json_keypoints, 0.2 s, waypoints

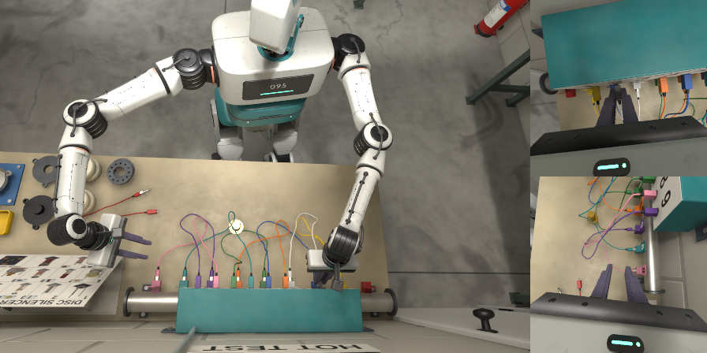R 507 -453 223, 15 40 -90, 94 -33 1, 30. L 689 47 217, 31 -5 -95, -19 -98 -1, 13. Base. Camera 654 -210 1214, -30 15 -94, 19 98 9
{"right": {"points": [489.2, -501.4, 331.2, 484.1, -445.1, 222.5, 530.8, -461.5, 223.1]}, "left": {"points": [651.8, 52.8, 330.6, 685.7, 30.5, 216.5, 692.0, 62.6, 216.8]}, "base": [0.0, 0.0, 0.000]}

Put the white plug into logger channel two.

{"right": {"points": [490.9, -501.8, 330.0, 485.6, -445.4, 221.3, 532.3, -461.8, 221.8]}, "left": {"points": [649.0, 53.4, 329.4, 687.3, 36.1, 216.5, 691.1, 55.7, 216.6]}, "base": [0.4, -0.1, 0.000]}
